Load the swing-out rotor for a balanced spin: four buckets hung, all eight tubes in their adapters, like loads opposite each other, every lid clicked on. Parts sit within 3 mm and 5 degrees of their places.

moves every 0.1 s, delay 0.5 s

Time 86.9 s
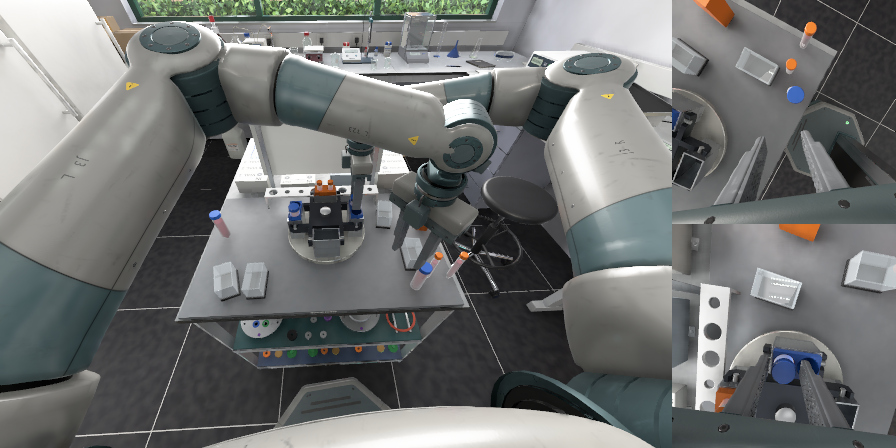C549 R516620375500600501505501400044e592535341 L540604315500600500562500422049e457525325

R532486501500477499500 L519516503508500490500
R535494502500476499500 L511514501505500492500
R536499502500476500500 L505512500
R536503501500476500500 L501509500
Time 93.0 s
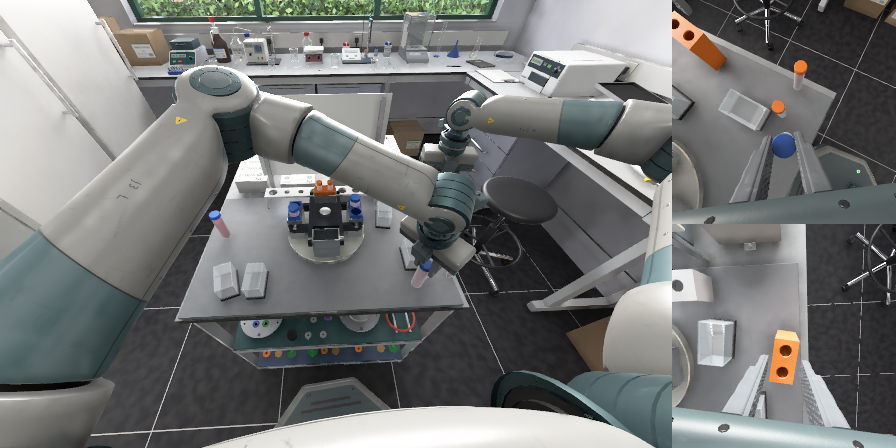C549 R574622379499600500599501486044e633543318 L556622319522596518562500422029e461535326

L465474540500476500500
L464477541500476500500
L464479542500476501500
L463481542500476501500
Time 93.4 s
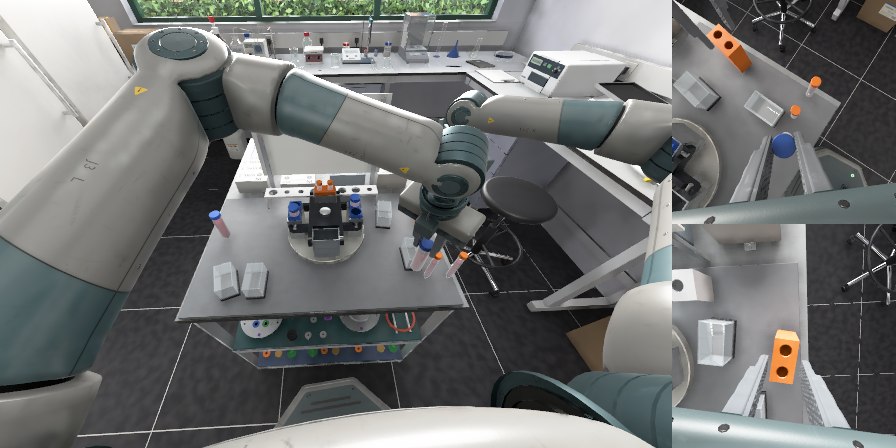C549 R574622379499600500599501486044e633543319 L552606324519596520572500431029e456525325

L463482542500476501500
L462484542500476500500e483492497
L463486541501477500500
L465493538501479500500
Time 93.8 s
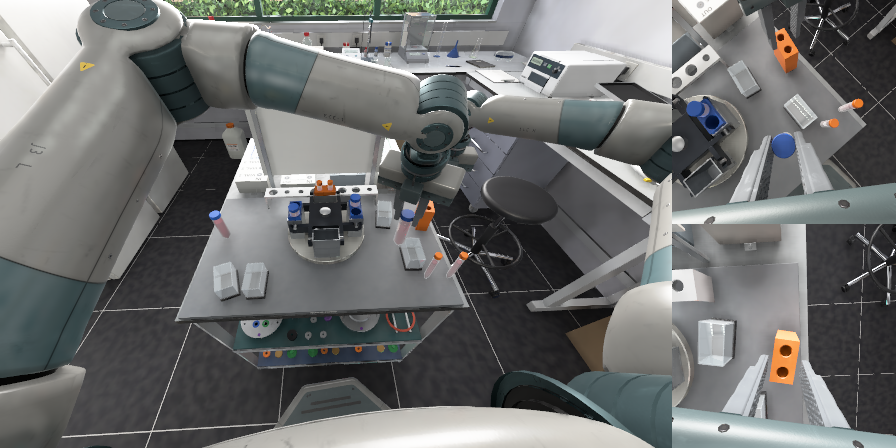C549 R574622379499600500599501486044e633543318 L542597336514596524587500451029e447519324

L469501533501482500500
L478509524500488500500
L485514516500493500500
L492515508
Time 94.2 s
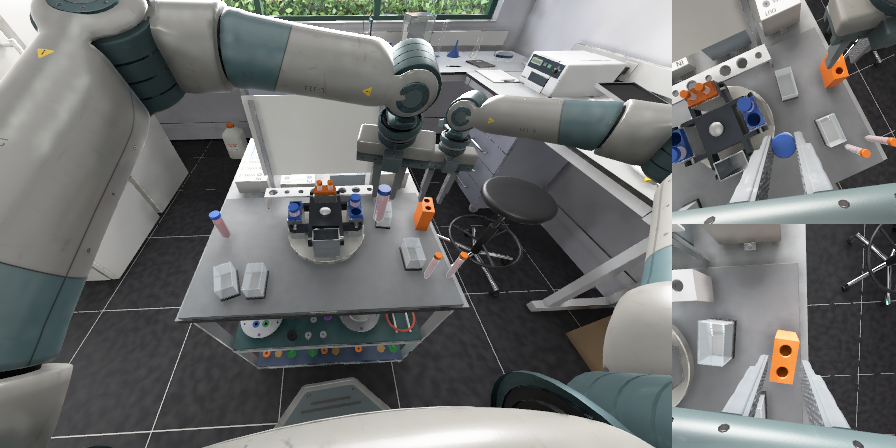C549 R574622379499600500599501486044e633543318 L528591353505596526598500480029e441516323

L496513502501498500500
L498508499
hold
hold
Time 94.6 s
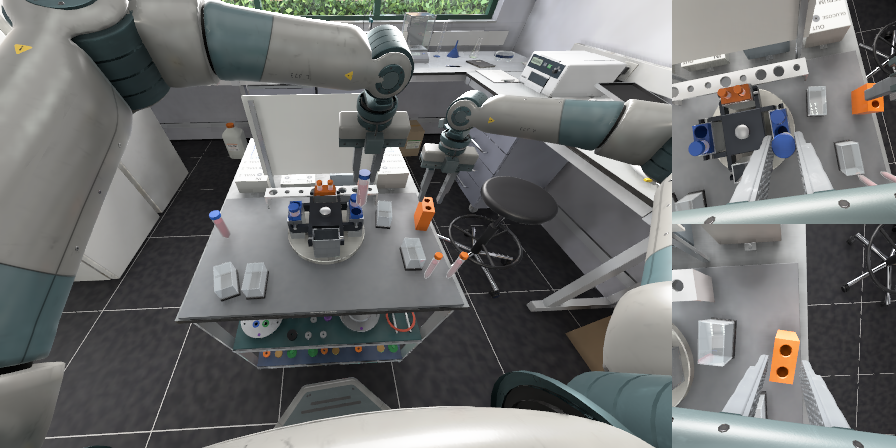C549 R574622379499600500599501486044e633543318 L518590365499596527600500502029e437516323

hold
R499503499501500499510 L500503499
R499507499 L500508498
R499512498 L500513498
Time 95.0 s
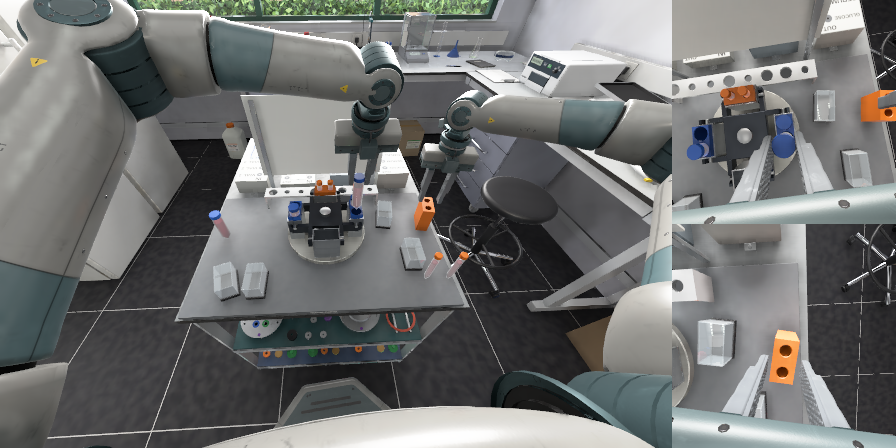C549 R574622379499600500599501486044e633543318 L516595367498596527600500506029e436519324

R499515499 L500516498
R499514499 L499522499
R499510499 L499529499
R499505499 L499535499
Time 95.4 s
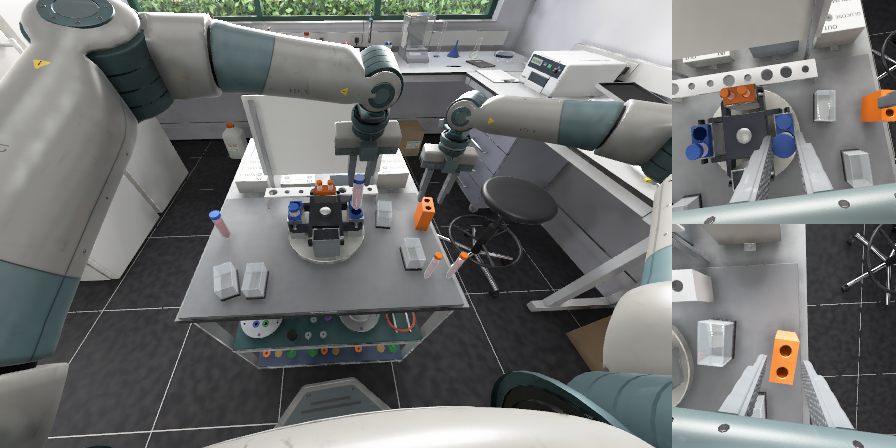C549 R574622379500600500599500486054e633543318 L516596367498596527600500506029e436519324

L499536499
L499533498
L499528498
L499520498
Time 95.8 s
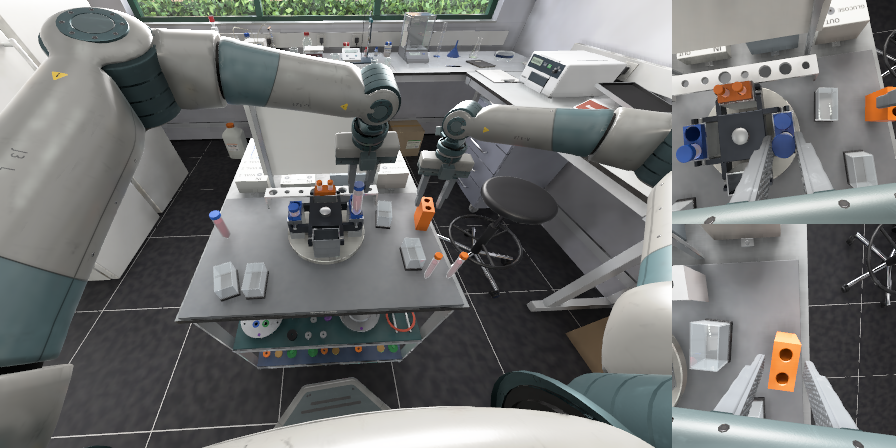C549 R574627379500600501599500486054e633545319 L516602367498596527600500506029e436522325

L500513498
L499507498
hold
L499500499
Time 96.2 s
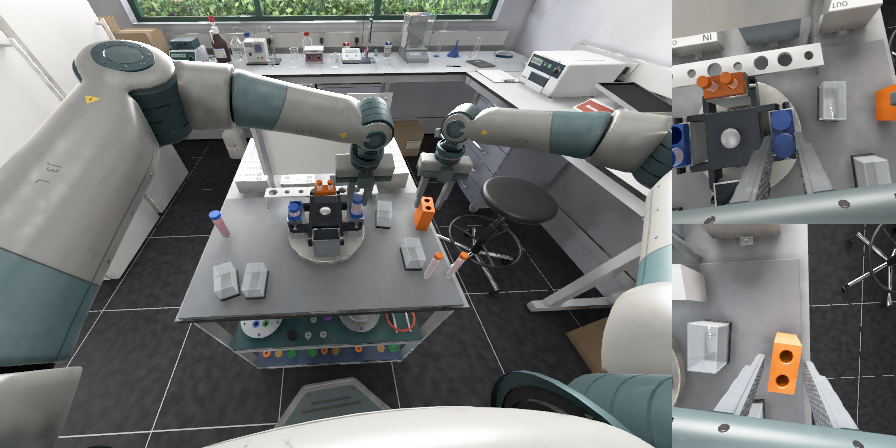C549 R574629379500600501599500486054e633546319 L516615367498596527600500506029e437529327

hold
hold
R499499499500500500460 L499500499500500500515
R499499498500500500460
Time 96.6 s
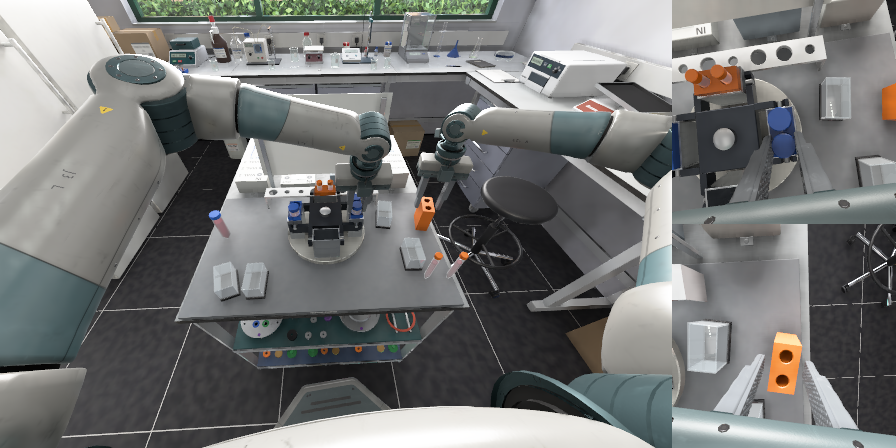C549 R574629379500600501599500486054e633546319 L516619367498596527600500506029e437533328

R499499498500500500460
R499499498500500500490
R499495498500500500490 L499495499
R499488499500500500490 L499488499
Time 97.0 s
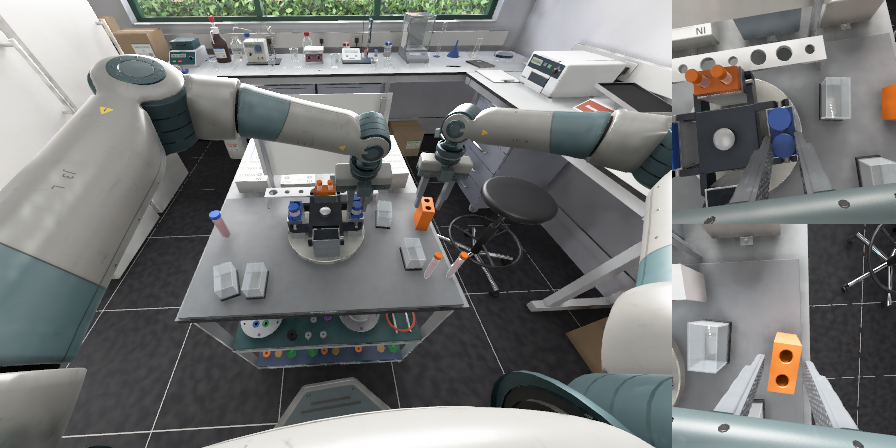C549 R574629379500600501599500486054e633546319 L516619367498596527600500506029e437533328

R499474499 L498476499
R499459499 L496463498
R495446497500502499500e496476500 L484456497499500500500e486475493
R487439494500507499500e492472502 L467456497498500500500e470475491
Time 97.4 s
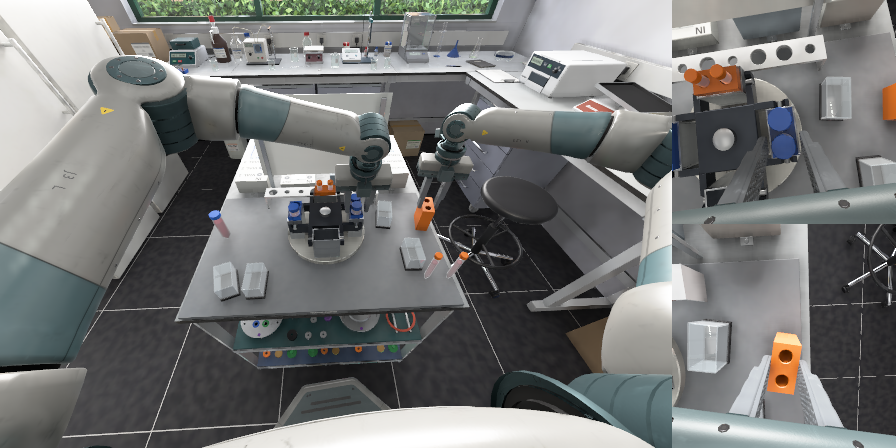C549 R574629379500600501599500486036e633546319 L516620367498596527600500506044e437533328

R475441489500513499500e487471506 L448467497496500500500e455483490
R464450485500519500500e484475509 L436481497495500499500e444493489
R457461482500523500500e480478512 L431493497494500499500e441501488
R453469481499525500500e477480514 L430501496494500500500
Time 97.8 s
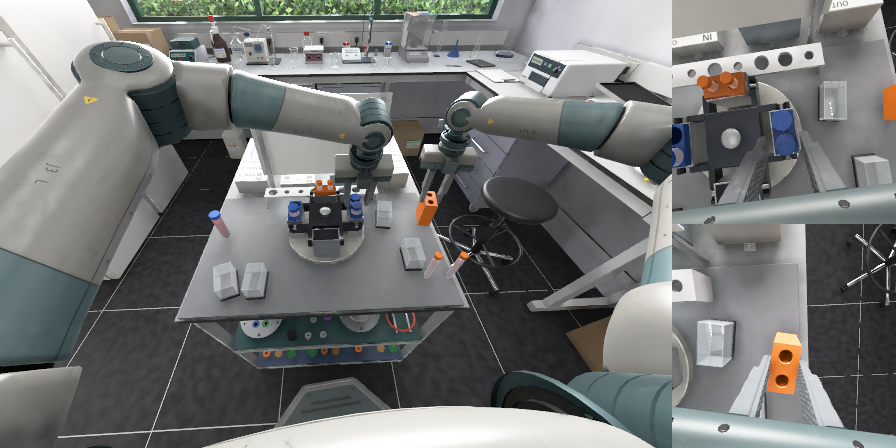C549 R574622379500600500599500486036e633543318 L516614367498596527600500506044e436530327

R451474479499525500500e474480515 L430505496494500500500
R450477478500525500500e472482516 L430507495494500500500
R449479477500525500500e470480515 L429507495494500500500
R447480477500525501500e467480516 L429507495494500500500
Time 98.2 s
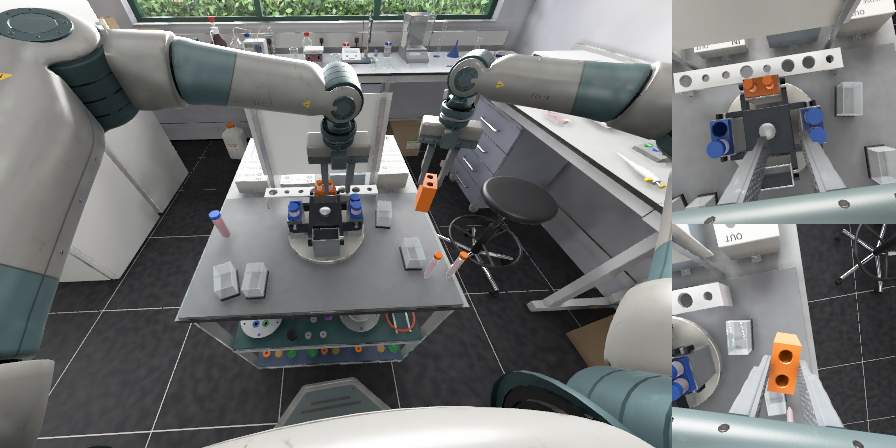C549 R567603377500600501596500473036e630534319 L502601366499597524600500506044e422522323

R447480478500525501500e465479515 L429507496494500500500
R447480478500525501500e462479515 L429507497494500500500
R447481478500525500500e461478513 L429507496494500500500
R448481478500525500500e459478512 L430507496494500500500
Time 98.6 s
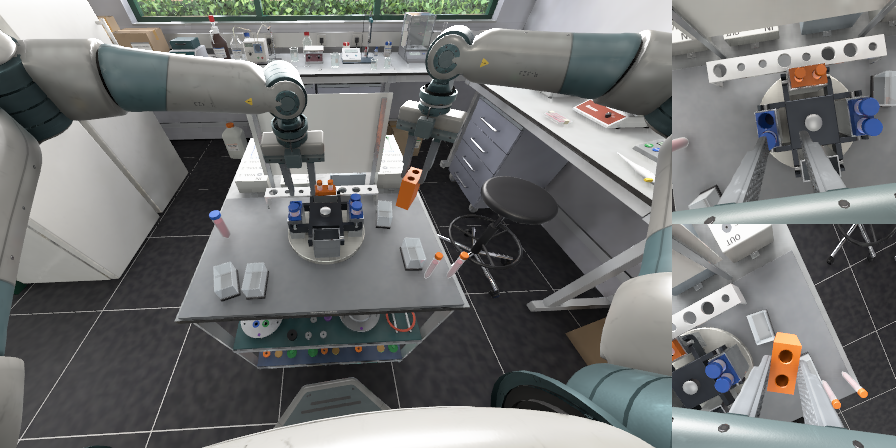C549 R552594370501600500584499446036e623527323 L478603365499598518600500505044e402524317

R448481477500525500500e458478511 L431508496495500501500
R448481478500525501500e458477508 L432508496495500501500
R447484477500525501500 L437509496495499501500
R447489477500525501500 L445511496496499500500
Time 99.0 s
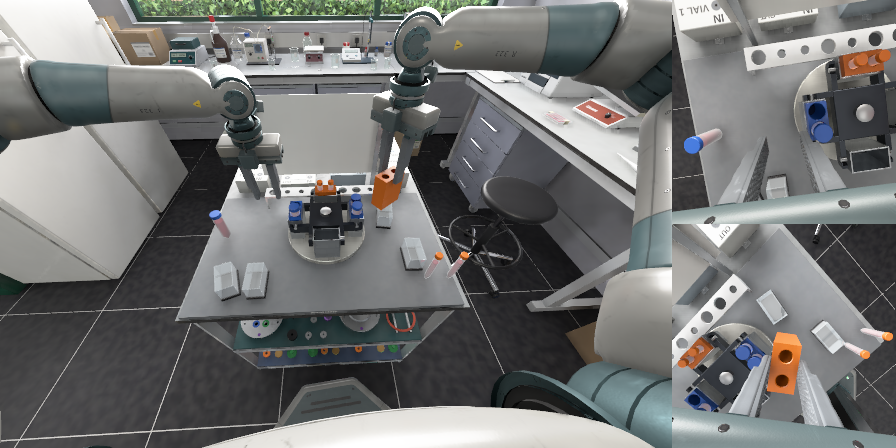C549 R532587362501600500562500422036e612519328 L452606364500600510600499505044e385528309

R450501478500523500500 L456512497497500500500
R455518481500520500500 L467513498
R467534486500515501500 L479513499
R482543491e480516512 L490513499
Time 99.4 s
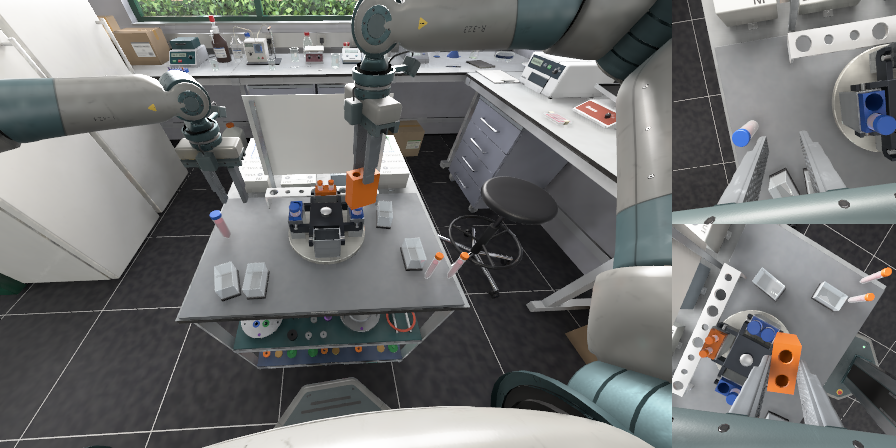C549 R515581355501600500537500407036e598511331 L428609363500600503600500505044e371532300

R494542495 L497510499
R501535498
R502526498
R501519499500500500500
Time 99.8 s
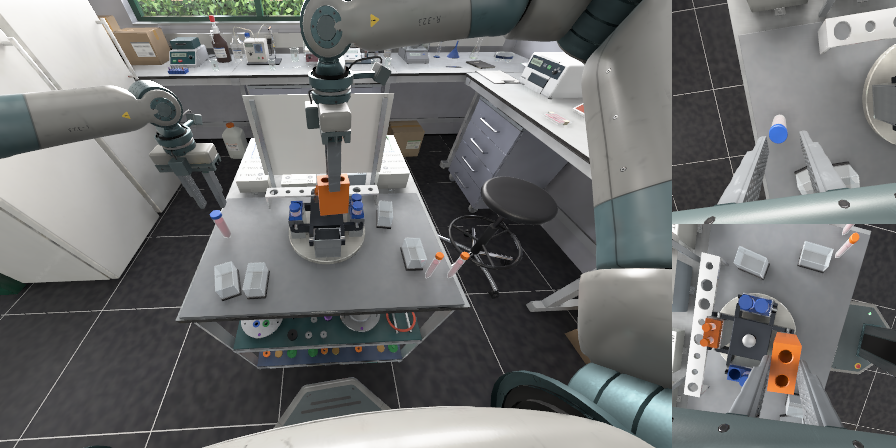C549 R498583348501600500511500401036e583506334 L414613362501600500600499505044e364536294

R501513499
R501507499
hold
hold
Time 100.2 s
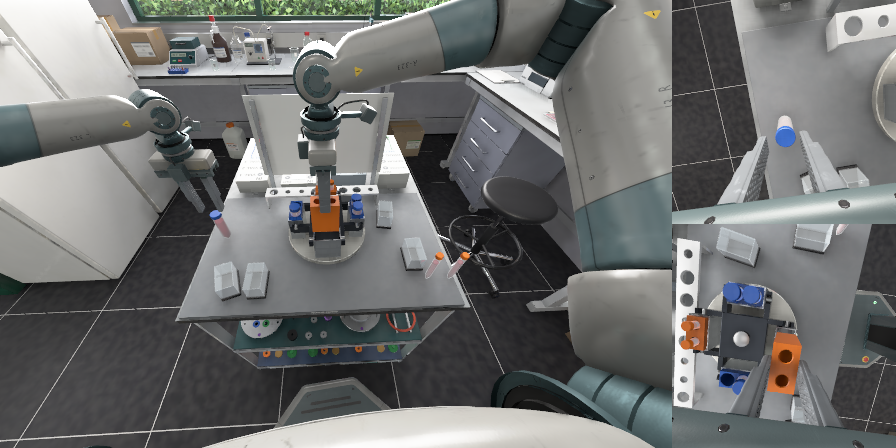C549 R495597346500600499506500400036e578511337 L412617362500600500600500505044e363538292

hold
hold
hold
R502499499 L502499499
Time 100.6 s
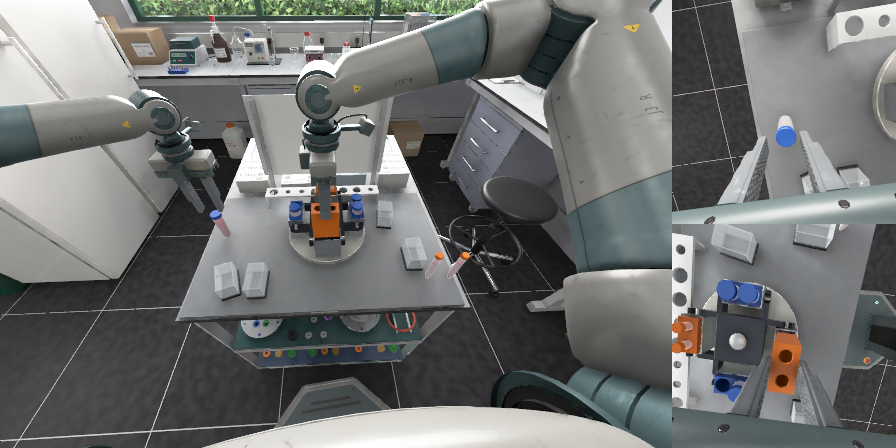C549 R495601346500600499506499400036e577514338 L412617362500600500600500505044e363538292

R503499499 L503499499
hold
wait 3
R501503500 L501504499500499500504
R500509500 L502510499
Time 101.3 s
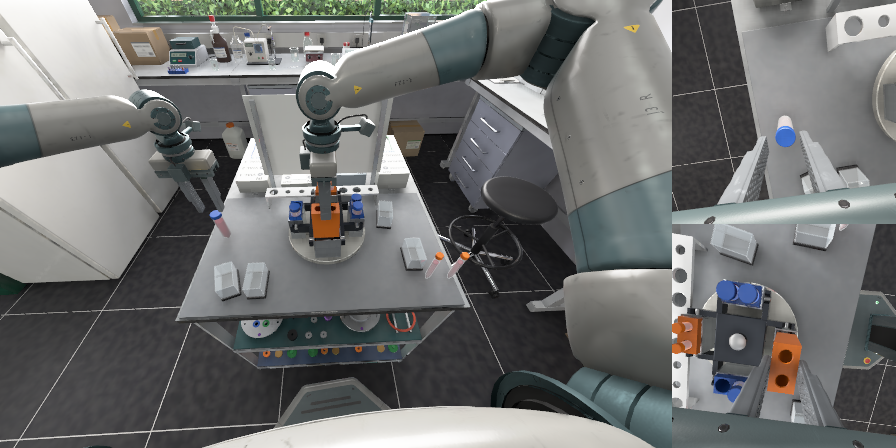C549 R495602346500600499506499400036e578514338 L412617362500600500600500505044e363538293

R500516500 L502518499
R501522500 L502522499
R501530499e495517507 L501521499
R501536499e494520508 L501516499
R501537498e493521508
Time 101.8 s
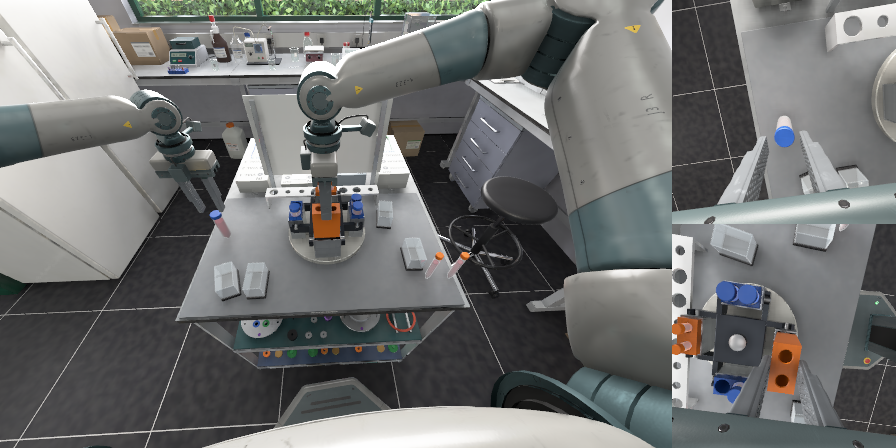C549 R495602346500600499506499400036e578514339 L412617362500600500600500505046e363538293

R501534498
R501525498 L501500498
R501517499 L501499498
R501508499
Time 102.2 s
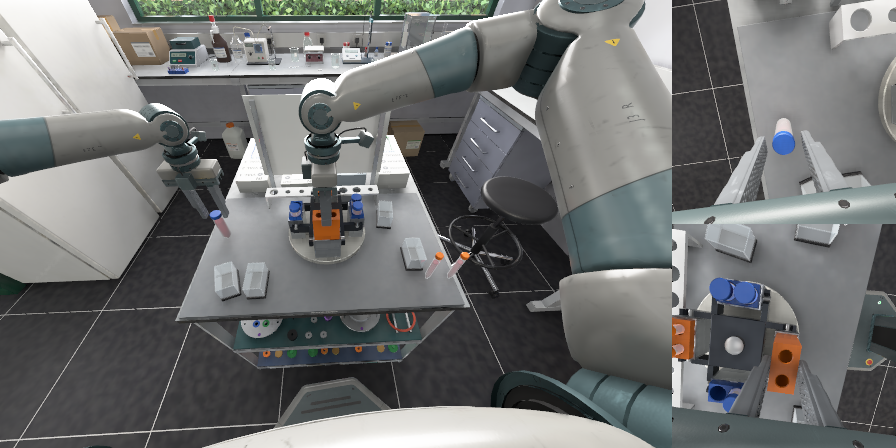C549 R495608347500600499506499400036e577518340 L413623362500600500600500506048e363542294

hold
hold
hold
R501499499500501500514 L501499499500500501460
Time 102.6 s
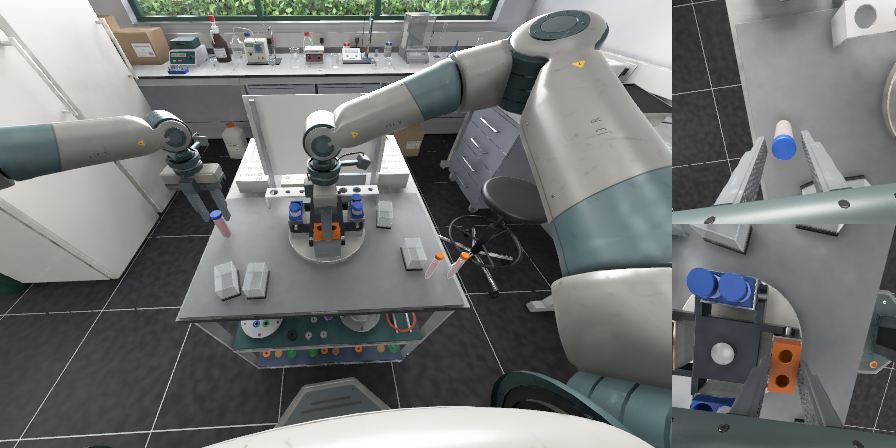C549 R495621346500600499506499400036e575525342 L413626362500600500600500506048e363543294

L501499499500500501460
L501499499500500500469
hold
R501496499 L501495499
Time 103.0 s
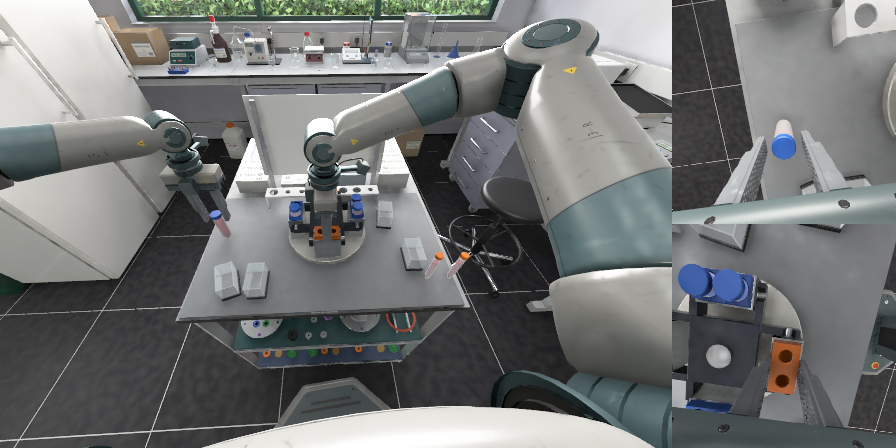C549 R495624346500600500506500400036e575526343 L413626362500600500600500506048e363543294

R501489499 L501488499
R506478498 L504476500e504487502
R515466496500502500500 L510463500e507481504
R530462492500505500500 L520452502e513474508
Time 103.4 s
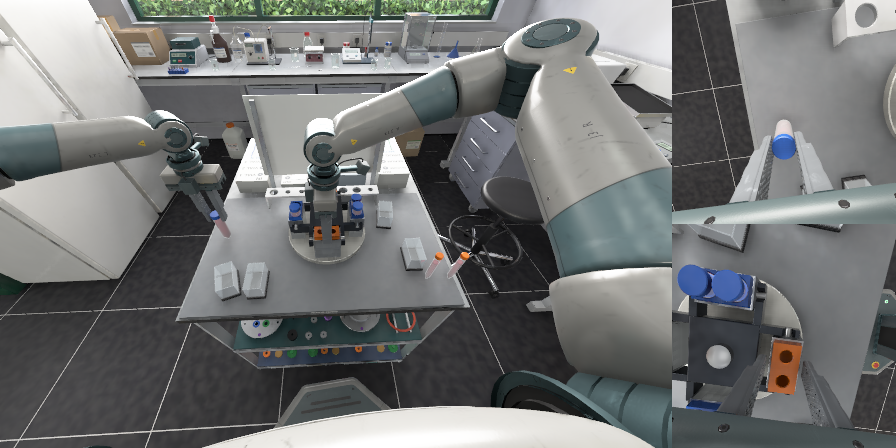C549 R495624347500600500505500400050e575526343 L412626362500600500600500506029e363543294

R548466489500509500500 L532446504500500501500
R561477485500511500500e559485478 L543445506
R569487484500512500500e565492475 L550448507
R571494483500513500500e566498472 L555452508
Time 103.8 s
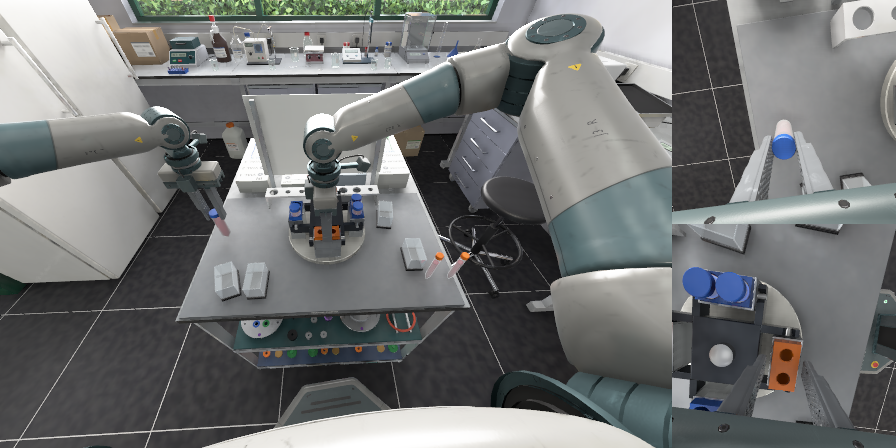C549 R496621346500600499505499400050e576524342 L413623362501600500600500506029e363541293

R571498482500513499500e568503469 L556456508
R571500482499513499500e568507465 L557457508
R571501482499513499500e567511461 L558458509
R571501482499513499500e565515457 L559460508
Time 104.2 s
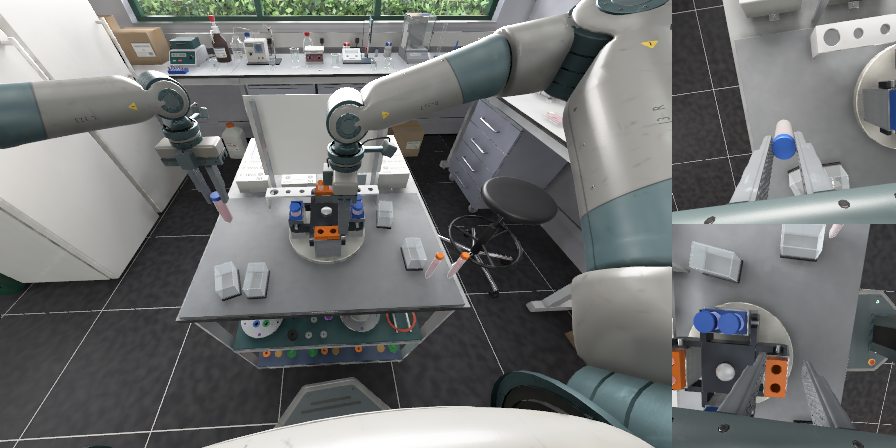C549 R506610344500600500499500400050e591517337 L419609363500600500600500506029e369532297

R571501482500512499500e564519452 L560462509
R570501483500512499500e561522448 L559474508
R568502483500512499500e558526445 L555494508
R563504484500511499500e551529446 L543516506
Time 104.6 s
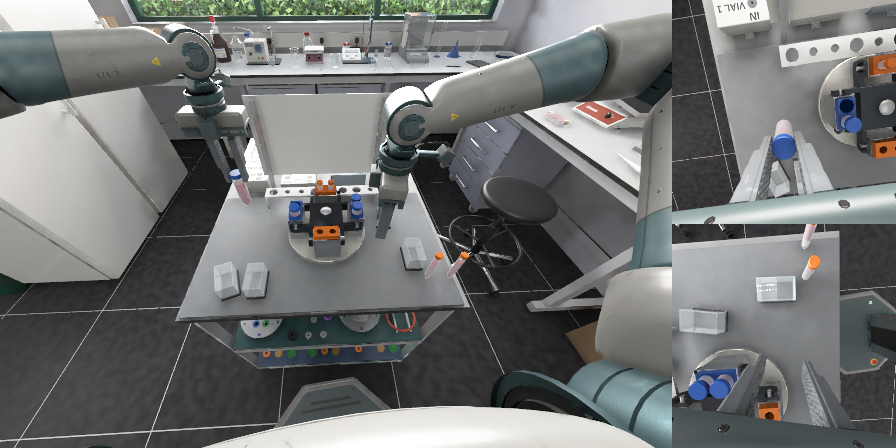C549 R532608338499600500482500402050e613517326 L439591367499600500600501506029e381523305

R556506486500510499500e541529451 L524533503
R545508488500507499500 L509538501
R533509491 L500534499
R522511494500502499500 L498526499
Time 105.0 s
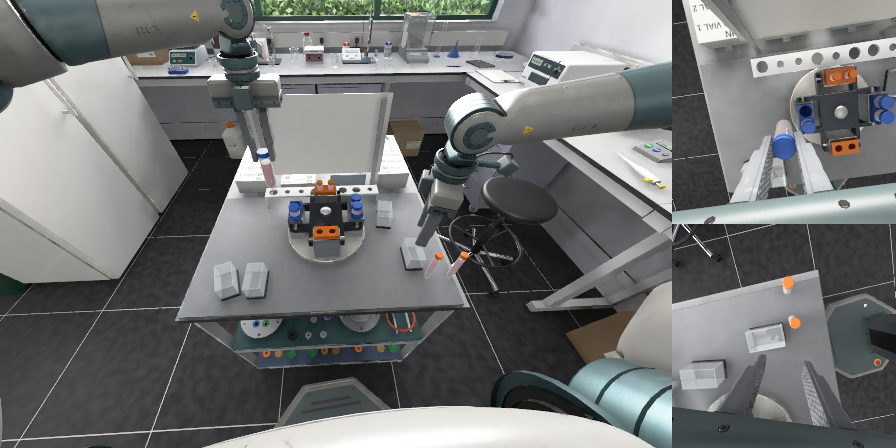C549 R556609333499600500468500405050e636523310 L459579370499600499600501506029e397515312

R513512496 L498520498
R506510498500501499500 L500513498
L499507499
R499502499
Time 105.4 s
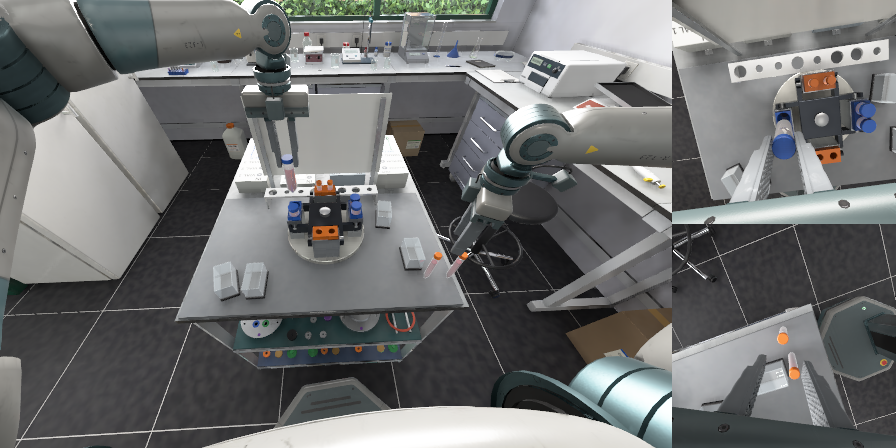C549 R576611329499600500456500410050e652533292 L470587372499600500600501506029e405519318

hold
hold
hold
hold
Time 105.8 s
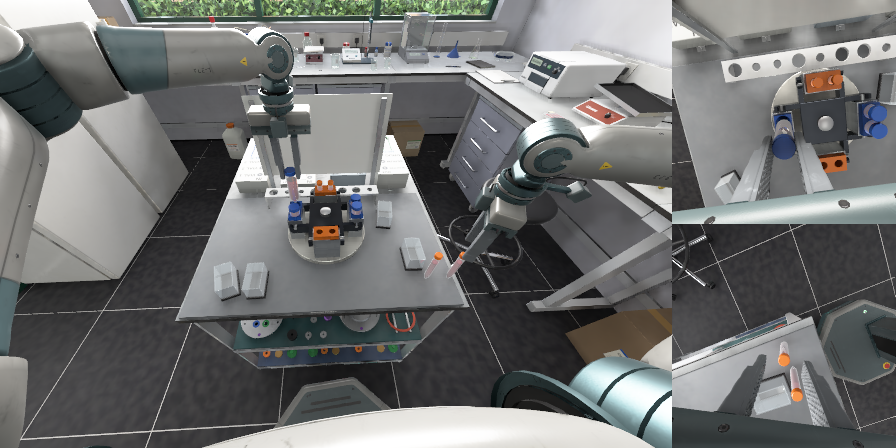C549 R582615328499600500455500411050e656538286 L470595372500600500600500506029e404524319

hold
L498499498
R498499499
hold
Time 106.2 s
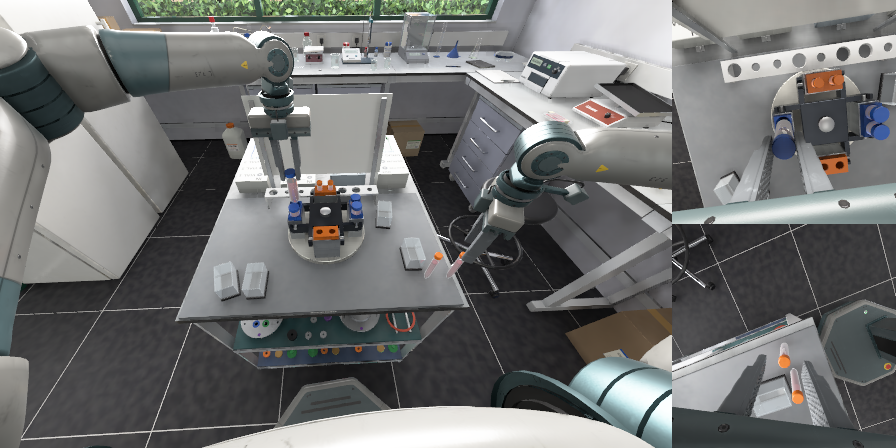C549 R582616328500600500455500411050e656538286 L470596373499600500600501506029e404524319

hold
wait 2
R498504498500500500486 L499503498
R498510498 L499507498
R498518498 L498513499
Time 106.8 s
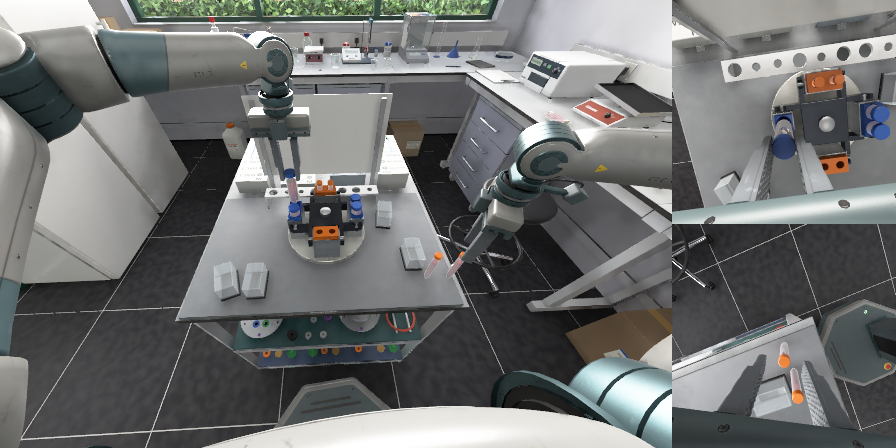C549 R582616328500600500455500411050e656538287 L470596372500600500600501506029e404524319

R499523499e497511507 L499517499
R499522499500499500500e500514505 L499524499
R500516499e498514505 L499530498
R500508499 L499534498
R499503498500500500500 L499536498
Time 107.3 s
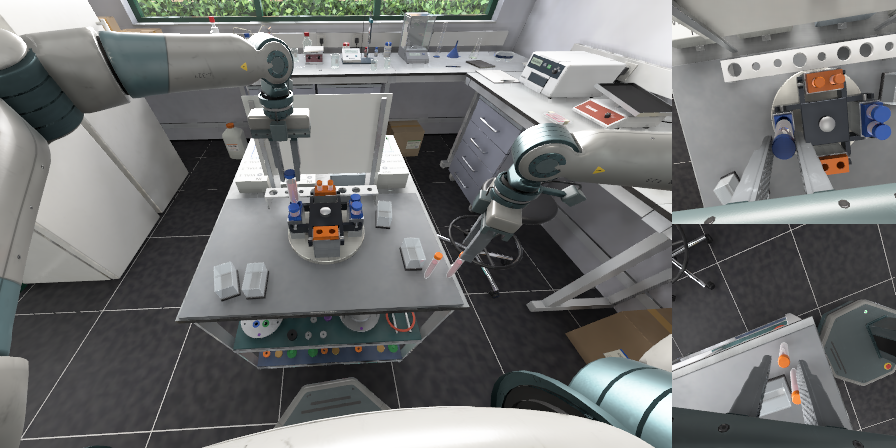C549 R582617328500600500454500411036e656539287 L470597372499600500600501506029e404525319

L499532499
L499527499
L499519499
L499513499
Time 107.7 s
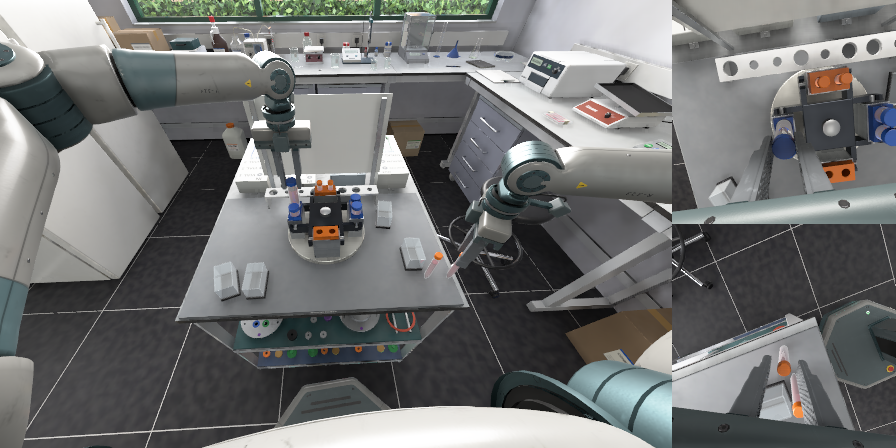C549 R582625327500600500455500411036e656543288 L470605372499600500600501506029e404529320

hold
L499502498
hold
hold
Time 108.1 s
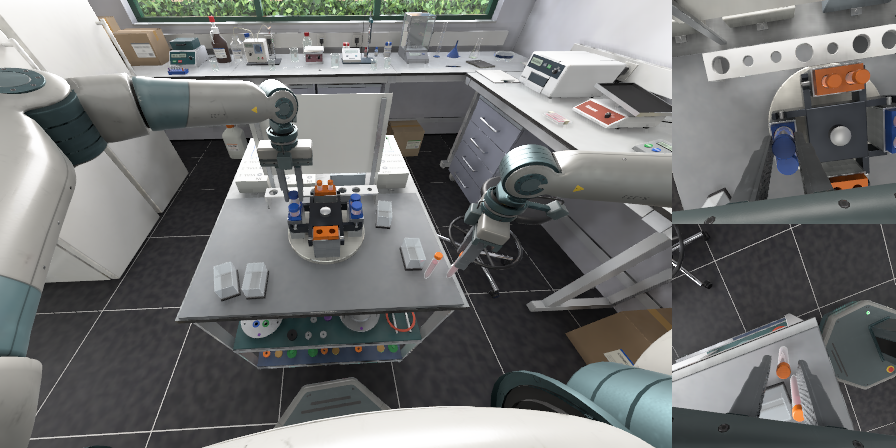C549 R582626327500600500455500411036e656543289 L470616372500600500600501506029e403535321

L499499499
hold
R500499499500500500464 L499499499500500500515
hold
